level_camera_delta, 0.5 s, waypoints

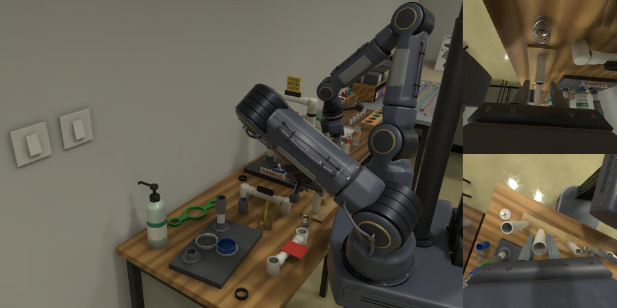R 381 590 1299, 26 97 -2, -10 1 -99, 24. L 280 673 1161, 39 74 54, -81 0 59, 41. Base. Camera 791, 1 43 90, 100 -1 0

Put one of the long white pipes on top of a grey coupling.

R309480510499514500488 L500500500 B500500500
